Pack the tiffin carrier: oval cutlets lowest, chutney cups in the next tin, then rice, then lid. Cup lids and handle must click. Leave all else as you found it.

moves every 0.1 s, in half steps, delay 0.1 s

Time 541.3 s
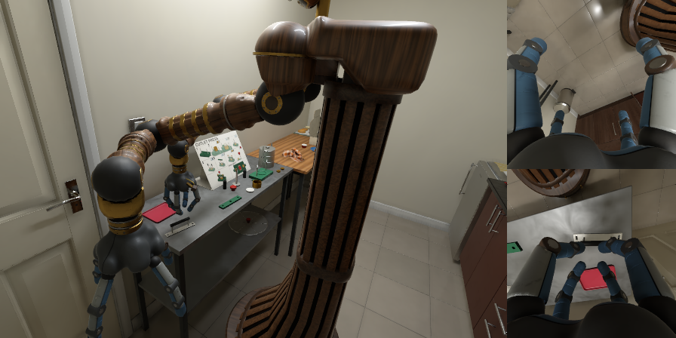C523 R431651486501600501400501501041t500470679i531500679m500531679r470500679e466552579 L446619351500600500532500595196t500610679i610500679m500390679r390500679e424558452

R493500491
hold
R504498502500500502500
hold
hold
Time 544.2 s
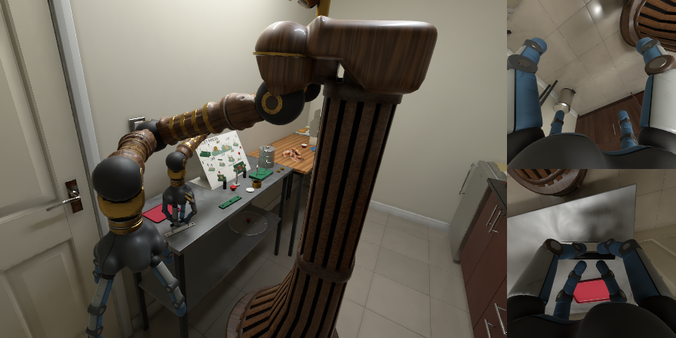C523 R431665485500600500400500500032t500474679i527500679m500526679r473500679e467559576 L446619351500600500532500595196t500610679i610500679m500390679r390500679e424558451

Rt500505500i495500500m500494500r505500500
Rt500505500i494500500m500494500r505500500
Rt500501500i494500500m500494500r505500500
Rt500499500i499500500m500499499r505500500
Rt500505498i494501497m500493497r505500498
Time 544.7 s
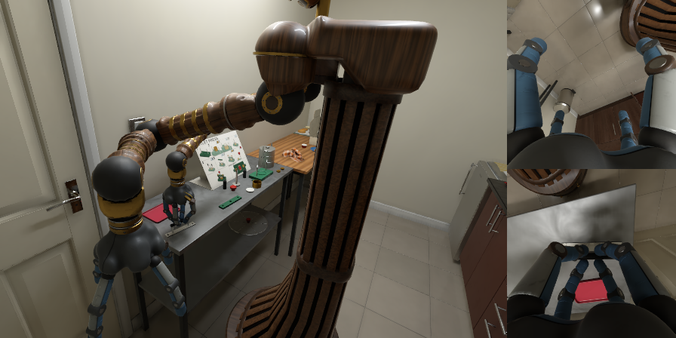C523 R431665485500600500400500500022t500478679i521499680m500520680r479500680e467559576 L446619351500600500532500595196t500610679i610500679m500390679r390500679e424558451

Rt500511495i486501492m501486492r512500493
Rt500516491i479501487m501478487r519499488
Rt500515491i479501487m501478486r519498488
Ri484503491m503480488r516496490
Rt500512494i487505493m505484491r514495492
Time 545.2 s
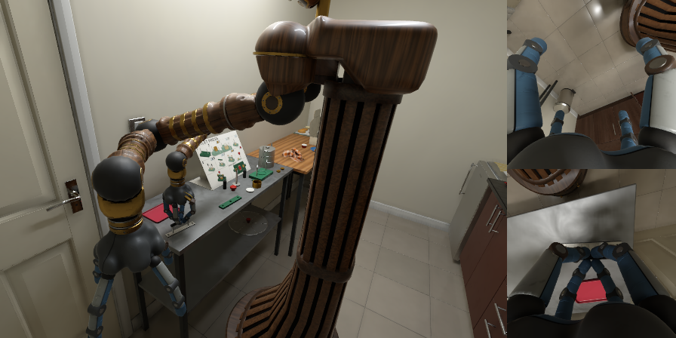C523 R431665485500600500400500500011t500483677i515497676m497514676r485503676e467559576 L446619351500600500532500595196t500610679i610500679m500390679r390500679e424558451

Ri487506492
Rr514494491
hold
R502496500t500512493i486507492m506484490r515492491
R502488500
R502476500
R502464502i487508492r515491491
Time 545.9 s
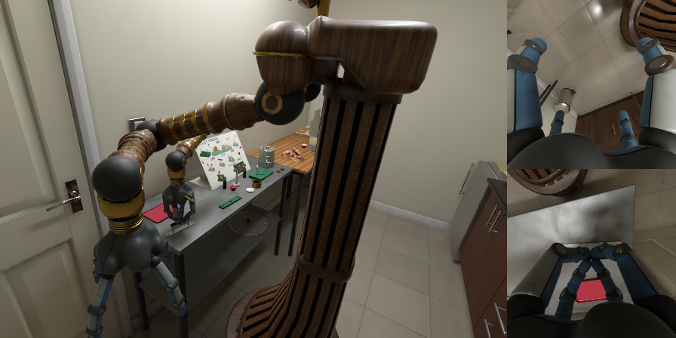C523 R431664485500600500400500500011t500484677i514497676m498514677r485503676e467559576 L446619351500600500532500595196t500610679i610500679m500390679r390500679e424558451

R502462502
R504470500i487509492m507484491r515490491
R504484500
Ri487510492m508484491r515489491
hold
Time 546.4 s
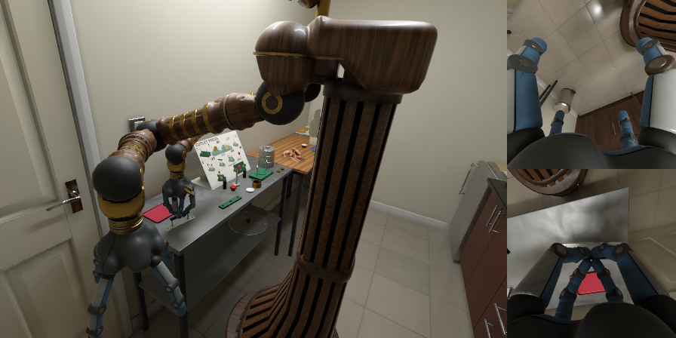C523 R431656485500600500400500500011t500484677i514497676m498514677r485503676e467556578 L446619351500600500532500595196t500610679i610500679m500390679r390500679e424558451

R502498500t499512492r515488490
hold
R504486500t499512492i487511492m509484490r515487490e498490502
R504468502e495480506
R514454516e503474525
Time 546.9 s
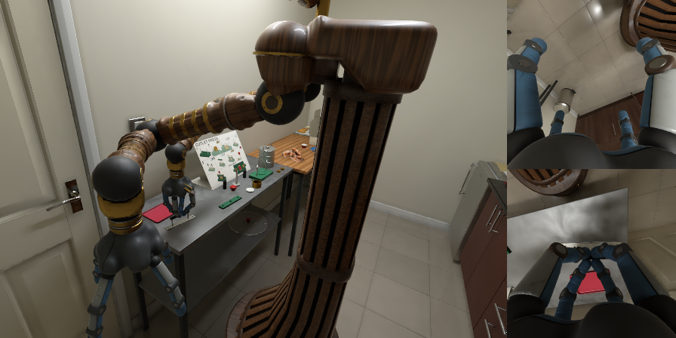C523 R431654485500600500400500500011t500484677i514497676m498514677r485502676e467555578 L446619351500600500532500595196t500610679i610500679m500390679r390500679e424558451

R534448540t499513493i487513492m510484490r515487490e516470550
R551454564500498500500e532472572
R561470579e545478582
R567482584500498500500e555482585
R567486586e559482581
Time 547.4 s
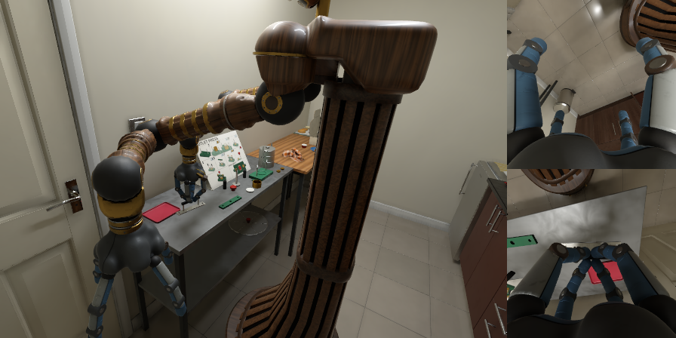C523 R442643500499600500400499499011t500484677i515497676m498514677r485502676e473547593 L446619351500600500532500595196t500610679i610500679m500390679r390500679e424558452

R567486584500498498500e562476577
R565486586t499513492i486513491m511484490
R562484590500498498500
R562486592500496498500e580468572
R558486591t499513492m512484490e581460566
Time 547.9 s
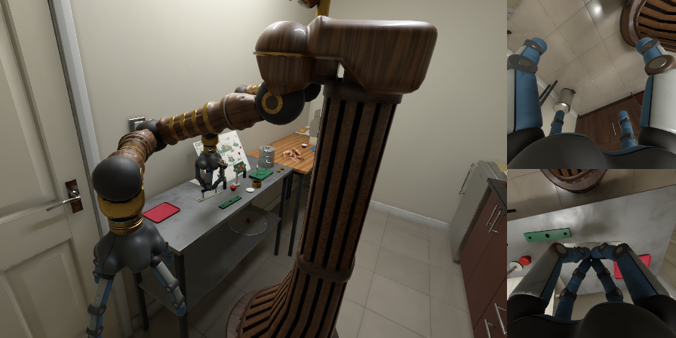C523 R461639527499600499400499496011t500484677i515497676m498514677r485502676e498539620 L446619351500600500532500595196t500610679i610500679m500390679r390500679e424558451

R554486591502498498500t499513492e584460560
R554484593t499513492m513484490e592458557
R552484592500498498500t499513492e599452553
R552484594t499513492e601448546
R550484592502498500500t498513492e600448538
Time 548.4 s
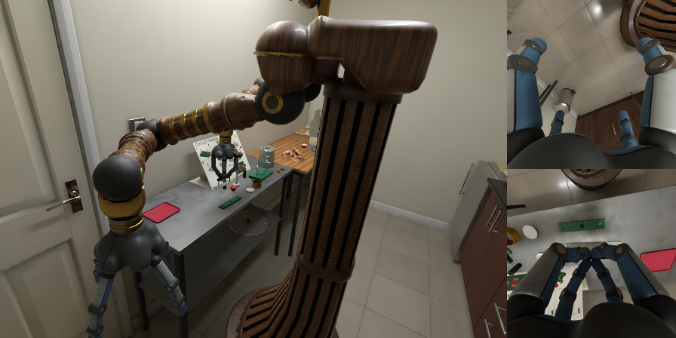C523 R474636550500600499400499494011t500484677i515497676m498514677r485502676e519529634 L446619351500600500532500595196t500610679i610500679m500390679r390500679e424558451

R550484592502498500500t498513492e605446532
R552486592500498498500t498513492e602444522
R550486592500498498500t498513492e601442516
R550484592502498500500t498513492e602446508
R550484592502498500500t498513492e599444501
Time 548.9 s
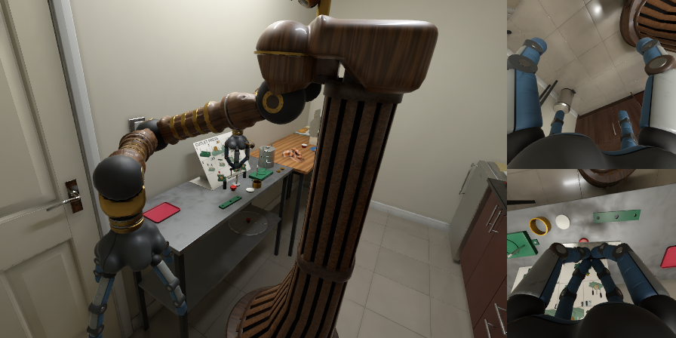C523 R488632577499600499400499492011t500484677i515497676m498514677r485502676e550514642 L446619351500600500532500595196t500610679i610500679m500390679r390500679e424558451

R550484592t498513492e593444495
R550484592502498498500t498513492e584446489
R550484592t498513492e576448485
R550484590500498500500t498513492e575452480
R550484590500498500500t498513492e571456480
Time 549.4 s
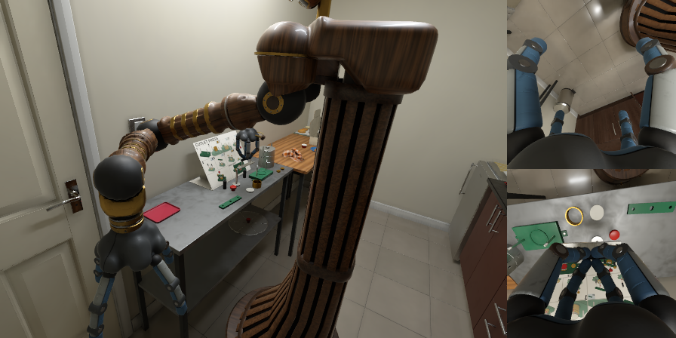C523 R502628603500600500401500490011t500484677i515497676m498514677r485502676e577498640 L446619351500600500532500595196t500610679i610500679m500390679r390500679e424558452

R550484592502498500500t498513492e563462477
R550484592502498500500t498513492e555468476
R548484592t498513492e551474478
R548482594502498500500t498513492e540482480
R546484594t498513492e540488482
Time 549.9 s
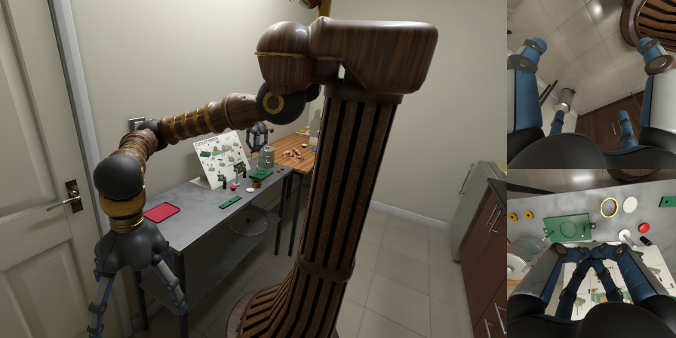C523 R515624630499600500401499488011t500484677i515497676m498514677r485502676e596488633 L446619351500600500532500595196t500610679i610500679m500390679r390500679e424558452

R544484594502498500500t498513492e532494486
R544484594500498498500t498513492e527500489
R541482595500498498500t498513492e523506493
R537484597502498500500t498513492e519512496
R537484597502498500500t498513492e512514499
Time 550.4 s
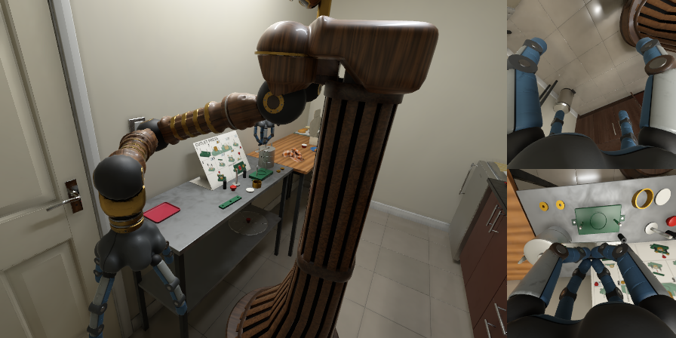C523 R527620657500600499401499486011t500484677i515497676m498514677r485502676e606487629 L446619351500600500532500595196t500610679i610500679m500390679r390500679e424558452

R537484597502498500500t498513492e506518503
R535484597502498500500t498513492e499522506
R530484592502498500500t498513492e495526509
R527484584t498513492e491524511
R523488565502498498500t498513492e489522511
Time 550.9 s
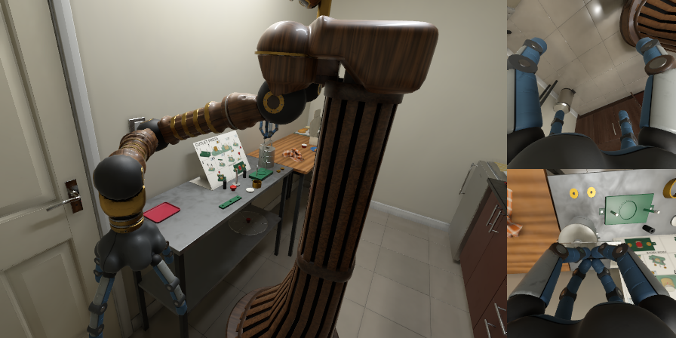C523 R536616685499600499401499484011t500484677i515497676m498514677r485502676e609492629 L446618351500600500532500595196t500610679i610500679m500390679r390500679e424558452

R516492540t498513492e491514507
R508492519t498513492i486514491e491506505
R504494504502500500500t498514492e494502503
Rt498514492e496504504
Rt498513492
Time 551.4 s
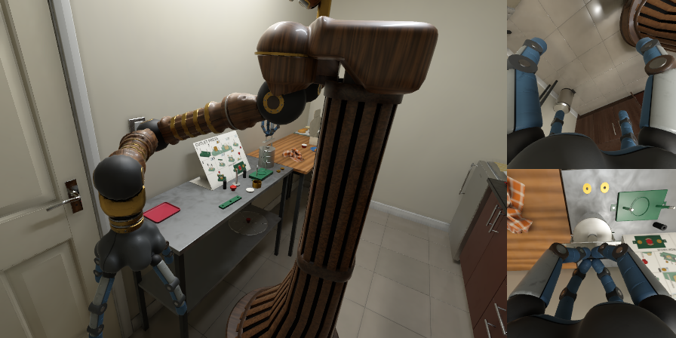C523 R539615693500600500401499483011t500484677i515497676m498514677r485502676e607495630 L446619351500600500532500595196t500610679i610500679m500390679r390500679e424558451

Rt498513492
Rt498514492
Rt498514491
R499496494t497514491
Rt497514491
Rt497513492
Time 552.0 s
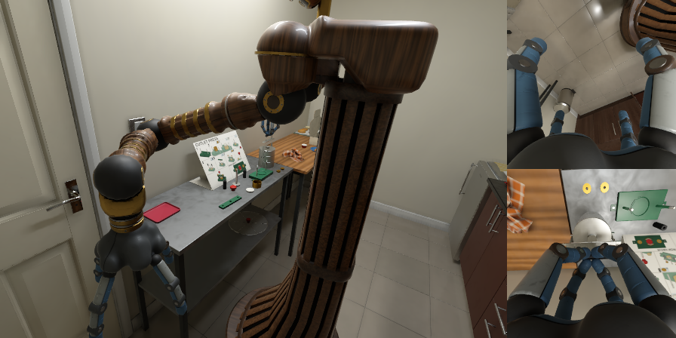C523 R539615693500600500401500483011t500484677i515498676m498515677r485502676e608495630 L446619351500600500532500595196t500610679i610500679m500390679r390500679e424558452

Rt497513492
Rt497513492
Rt497513492
Rt497513492
Rt497513492
Rt497513492
Rt497513492
Rt497513492
Rt497513492
R500498496t497513492
R498508496t497513492
R498518498t497513492
R498524498t497513492e489518509
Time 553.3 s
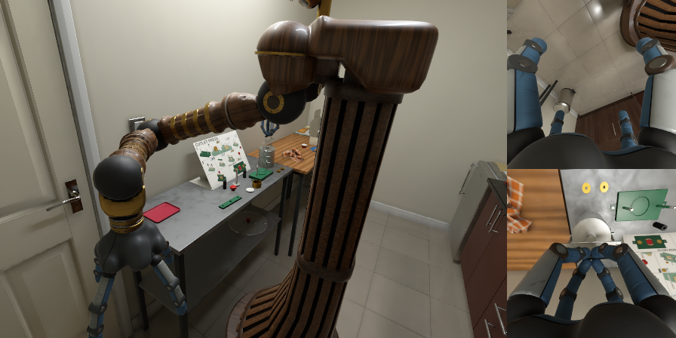C523 R538616693500600500401500483011t500484677i515498676m498515677r485502676e607496631 L446619351500600500532500595196t500610679i610500679m500390679r390500679e424558451

R498524498t497513492e487514509
R498518498502498500500t497513492
R500510496t497513492
R500506496t497513492
R500506496t497513492
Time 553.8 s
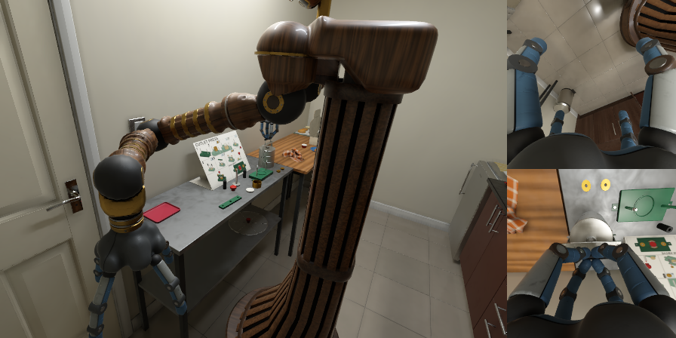C523 R538622693500600501402500482011t500484677i515498676m498515677r485502676e606499632 L446619351500600500532500595196t500610679i610500679m500390679r390500679e424558451

R500508496t497513492
R500510498t497513492
R502506498t497513492
Rt497513492m513483489
Rt497513492
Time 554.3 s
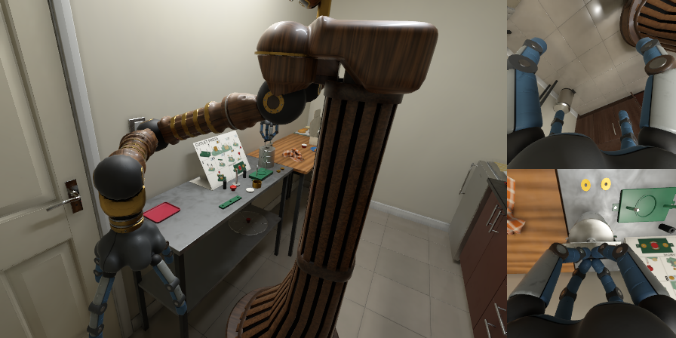C523 R537625693499600501402500482011t500484677i515498676m498514677r485502676e606501632 L446619351500600500532500595196t500610679i610500679m500390679r390500679e424558451

Rt497513492
Rt497513492
Rt497513492
R500500498t497513492
R500506498t497513492
R500510496t497513492
R500512496t497513492
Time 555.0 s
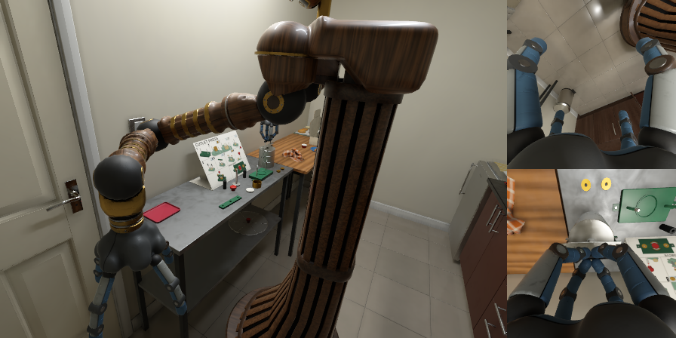C523 R537626693500600501402500482011t500484677i515497676m498514677r485502676e606502633 L446619351500600500532500595196t500610679i610500679m500390679r390500679e424558451

R500520496t497513492
R500532496t497513492m513484490e487520509
R500536496t500511494i484503490m502483489r516498490
R500536496
hold
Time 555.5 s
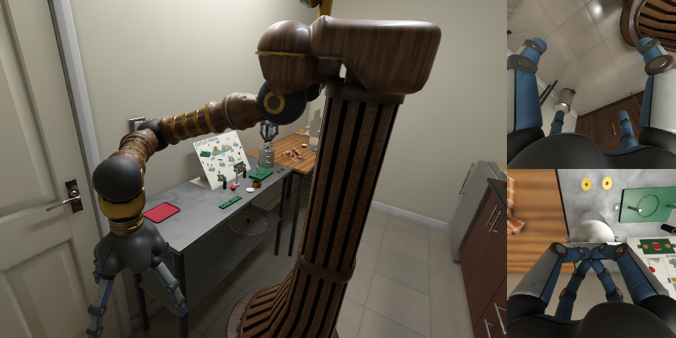C523 R538627693500600502402500482010t500484677i514497675m497514676r485503676e605503633 L446619351500600500532500595196t500610679i610500679m500390679r390500679e424558452

hold
R500518496
R500504496
R500496496
R500490496498500502500
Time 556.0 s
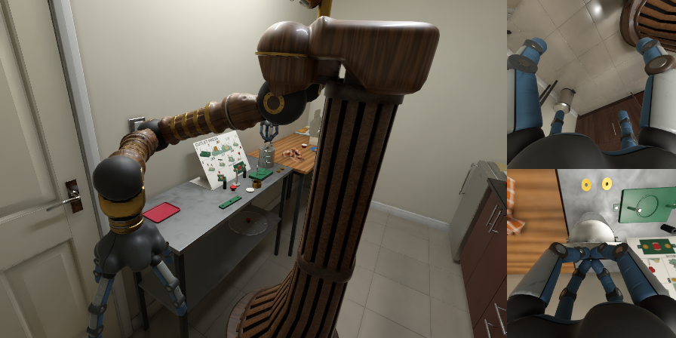C523 R538626693500600501402500482010t500484677i514496675m497514676r485503676e605503633 L446619351500600500532500595196t500610679i610500679m500390679r390500679e424558452

R500490496
R501488494
hold
hold
hold
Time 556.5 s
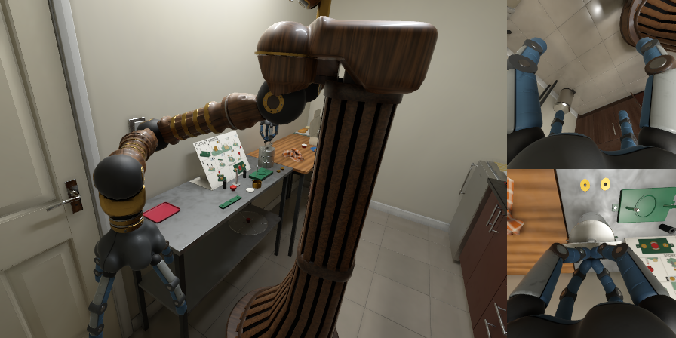C523 R537626693499600500402499482010t500485676i514496676m497514676r485504676e606502633 L446618351500600500532500595196t500610679i610500679m500390679r390500679e424558451

hold
hold
hold
R500496498
R500500498
R502500496
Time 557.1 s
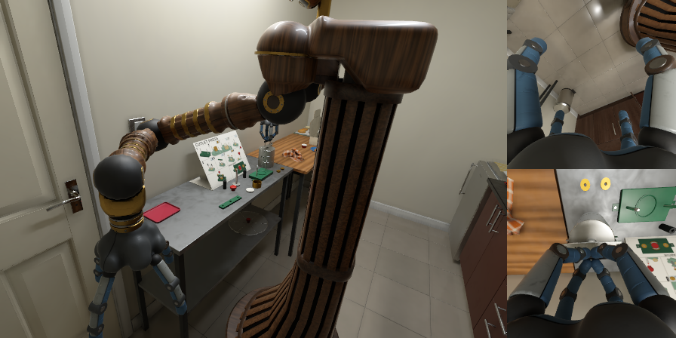C523 R537626693499600500402499482010t500485676i514496676m497514676r485504676e606503633 L446619351500600500532500595196t500610679i610500679m500390679r390500679e424558451

hold
Rt500509495i484505490m503482489r516495490
hold
R502500498t500507496i488504493m502486492r512496493
Rt500502499i496501498m501495498r504499498
Rt500499500i501500500m500501500r499500500
Rt500499500i502500500m500501500
Rt500498500i502500500m500502500r498500500
Rt500497500i503500500m500502500r497500500
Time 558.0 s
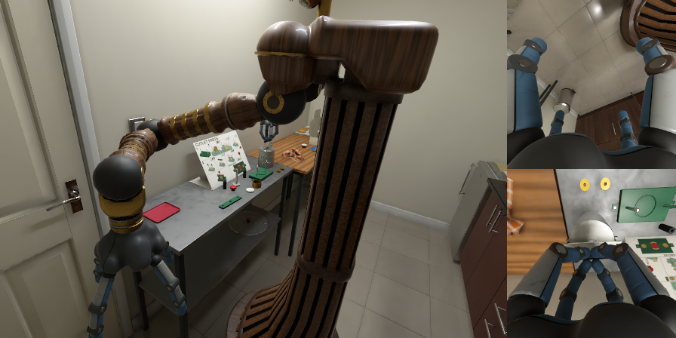C523 R537626693499600500402499482013t500484677i515496676m497516677r484504676e606503633 L446619351500600500532500595196t500610679i610500679m500390679r390500679e424558452

Rt500493501i507501501m501507500r493499501
Rt500486502i512502502m502514501r486497502
Ri511502502m503513502r489497502
Rt500494501i508502502m502508502
Rr498499501
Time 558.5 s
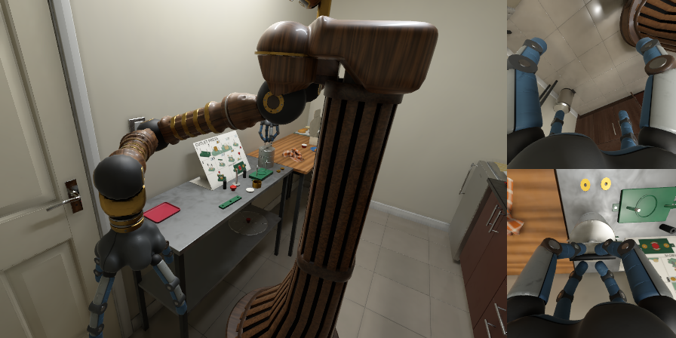C523 R537626693499600500402499482038t500471678i526498677m499528678r472502678e606503633 L446619352500600500532500595196t500610679i610500679m500390679r390500679e424558452

Ri503501501r499499501
hold
hold
R502484498t500494500i506500500m500506500r494500500e494490501
R504466498t500489500i512500500m500511500r489500500e496476498
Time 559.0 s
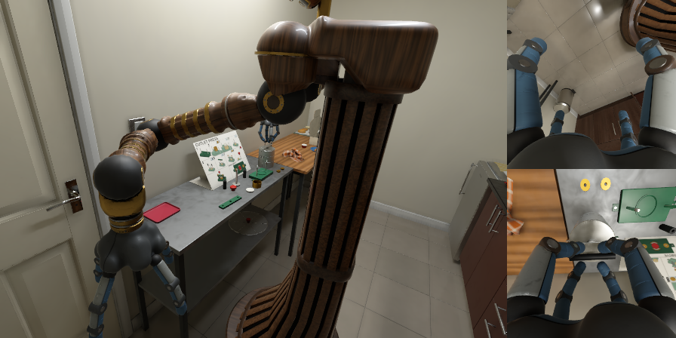C523 R537626693499600500402499482042t500469679i531500679m500531679r469500679e606503633 L446619351500600500532500595196t500610679i610500679m500390679r390500679e424558451

R518446502t500484500i516500500m500516500r484500500e507466491
R538434506t500483500i518500500m500518500r482500500
R561442515t500483500i518500500m500518500r482500500
R578460521t500483500i518500500m500518500r482500500
R584468524m500513500r487500500e532494482
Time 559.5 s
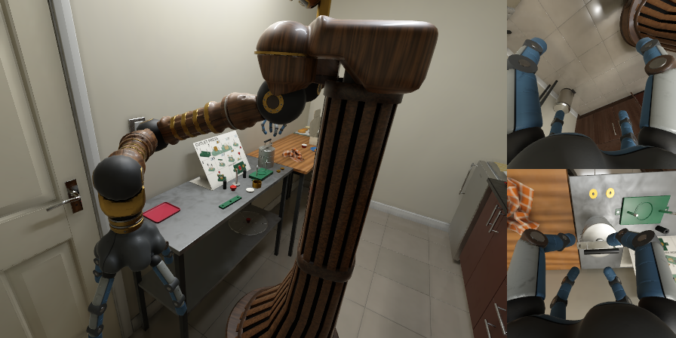C523 R547612696499600500402499482091t500444679i555500679m500555679r445500679e611495629 L446619351500600500532500595196t500610679i610500679m500390679r390500679e424558451

R582470523e524484483
R570470520e510472487
R557474515e497466492
R539482508500500498500e492476497
R526488503e492488501
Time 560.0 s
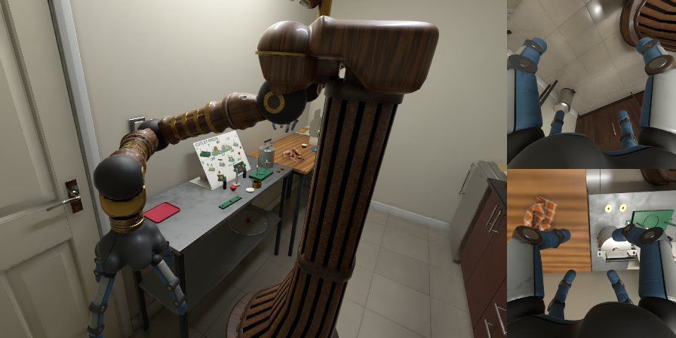C523 R566605702499600500402499482109t500436679i564500679m500564679r436500679e617488623 L446619351500600500532500595196t500610679i610500679m500390679r390500679e424558452

Re494494501
R504496498
hold
hold
hold
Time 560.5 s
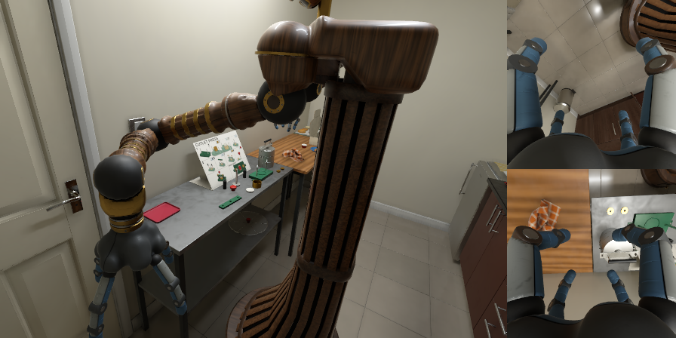C523 R568604703500600500402500482109t500436679i564500679m500564679r436500679e617486623 L446619351500600500532500595196t500610679i610500679m500390679r390500679e424558452

hold
hold
hold
hold
hold
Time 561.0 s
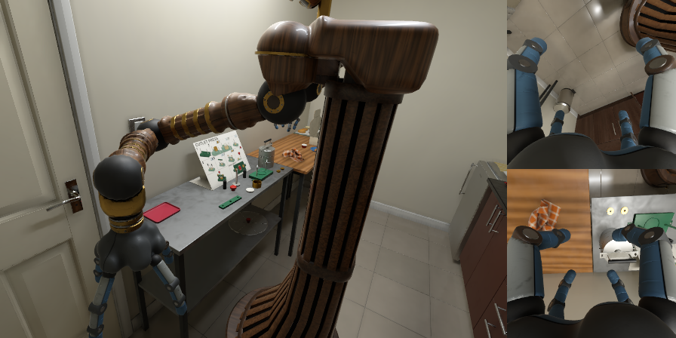C523 R568604703500600500402500482109t500436679i564500679m500564679r436500679e617486623 L446619351500600500532500595196t500610679i610500679m500390679r390500679e424558452

done
